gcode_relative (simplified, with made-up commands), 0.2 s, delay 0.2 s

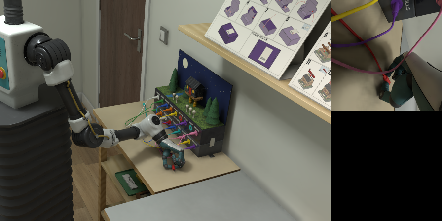R 360 -521 0, -43 -40 -81, 67 -74 0, 5, tips 17 30 106, 19 56 107, 6 43 74, -10 40 66, -21 39 60. Base. Camera -877 -1298 1067, 73 50 -47, 60 -80 8

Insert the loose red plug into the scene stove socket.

G91 G1 X0.0 Y0.0 Z0.0 A0.0 B0.0 C0.0 S2.3
M100 (thumb) -0.1 2.1 0.0
M100 (index) 0.3 0.4 0.1
